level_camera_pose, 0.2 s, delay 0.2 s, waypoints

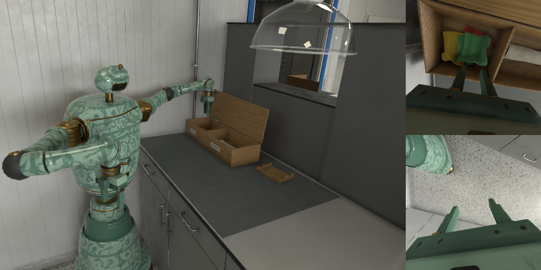R -299 603 892, 0 100 0, 87 1 -49, 68. L 52 539 1943, 1 100 0, 46 0 -89, 31. Base. Camera 1644, 2 34 94, 100 -5 0
R425651473500600500587501451068 L513635736501600500546500411031 B500500500

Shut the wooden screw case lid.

R425651473500600501587501451068 L515631733503600505528504404032
